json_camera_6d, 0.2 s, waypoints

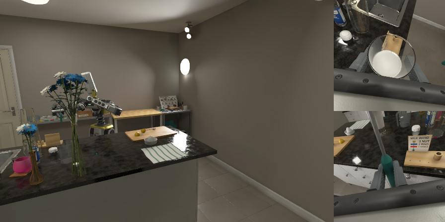R -1121 62 1884, 68 47 -56, -68 15 -71, 19. L -907 20 1705, -66 66 -35, -57 -15 81, 73. Base. Camera 608, -1 -98 -18
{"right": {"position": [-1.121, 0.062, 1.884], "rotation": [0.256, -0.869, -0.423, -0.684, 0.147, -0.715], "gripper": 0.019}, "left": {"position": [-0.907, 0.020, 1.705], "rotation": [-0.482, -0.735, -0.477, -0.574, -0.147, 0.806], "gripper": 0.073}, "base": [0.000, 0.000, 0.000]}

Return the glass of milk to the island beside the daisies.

{"right": {"position": [-1.122, 0.062, 1.885], "rotation": [0.256, -0.870, -0.422, -0.684, 0.145, -0.715], "gripper": 0.000}, "left": {"position": [-0.907, 0.019, 1.706], "rotation": [-0.480, -0.737, -0.476, -0.574, -0.147, 0.806], "gripper": 0.063}, "base": [0.017, 0.001, 0.052]}
